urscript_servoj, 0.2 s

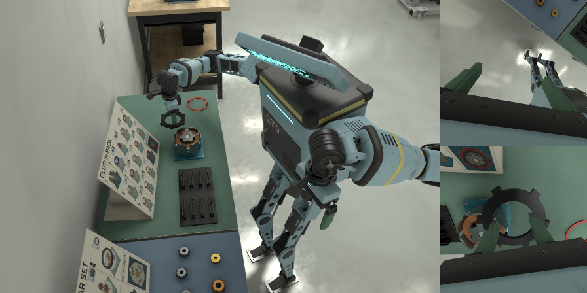R joints 42 68 -28 112 76 -104 39, 375 -424 131, -1 0 -100, -12 -99 0, 54. L joints 19 125 17 110 133 -101 26, 275 408 446, 0 0 -100, 0 -100 0, 110. Torso joints 513. Base. Camera 704 799 1217, -29 -64 -71, -90 43 -1
servoj([0.7279, 1.1919, -0.4864, 1.9589, 1.3204, -1.8089, 0.6777]) # right
rq_move(130) # right
servoj([0.3379, 2.1788, 0.2918, 1.9208, 2.3204, -1.7672, 0.4616]) # left
rq_move(0) # left
set_torso([0.513])
set_base([0.000, 0.000, 0.0000])

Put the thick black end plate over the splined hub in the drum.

servoj([0.7637, 1.1516, -0.5809, 2.0761, 1.3127, -1.8075, 0.7958]) # right
rq_move(110) # right
servoj([0.3399, 2.1775, 0.2905, 1.9218, 2.3197, -1.7677, 0.4616]) # left
